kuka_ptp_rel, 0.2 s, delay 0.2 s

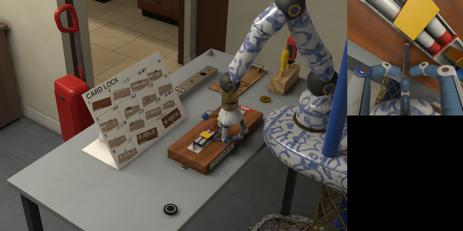R joints -48 23 -4 132 4 30 121, 285 225 50, -6 -4 -100, 16 -99 3, 19, tips 0 -17 132, 15 9 132, -15 9 133. Torso joints 581. Base. Camera -428 1508 1151, 50 -66 -56, -79 -61 0

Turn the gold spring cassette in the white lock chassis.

PTP_REL {A1 -0.06, A2 -0.54, A3 -0.08, A4 -0.02, A5 -0.09, A6 0.56, A7 0.07}
GRIP(18.9)
